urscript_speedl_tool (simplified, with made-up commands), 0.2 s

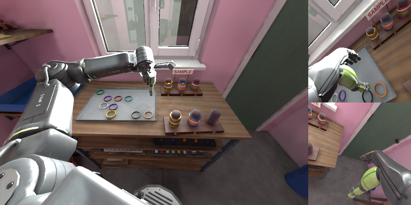R 520 156 163, 0 100 0, 39 0 92, 96, tips 15 -12 123, 21 106 124, 4 106 125, -13 107 122, -28 104 102. L -12 331 468, 0 100 -1, -8 -1 -100, 74, tips 15 -2 124, 21 -91 126, 4 -91 125, -13 -92 122, -28 -92 108. Base. Head 23 43. Camera 511, 0 68 73, 100 0 0

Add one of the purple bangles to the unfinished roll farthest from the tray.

right: speedl(in_tool([0.000, 0.000, 0.000, 0.00, 0.00, 0.00]), a=5)
right: rq_move(0)
right: set_thumb([0.000, 0.000, 0.000])
right: set_index([0.000, 0.000, 0.000])
right: set_middle([0.000, 0.000, 0.000])
right: set_ring([0.000, 0.000, 0.000])
right: set_little([0.000, 0.000, 0.000])
left: speedl(in_tool([-0.223, -0.058, 0.049, -0.04, 0.02, -0.33]), a=5)
left: rq_move(56)
left: set_thumb([0.000, 0.000, 0.000])
left: set_index([0.000, 0.000, 0.000])
left: set_middle([0.000, 0.000, 0.000])
left: set_ring([0.000, 0.000, 0.000])
left: set_little([0.000, 0.000, 0.000])
set_base([0.000, 0.000, 0.00])
set_head([0.00, 0.00])
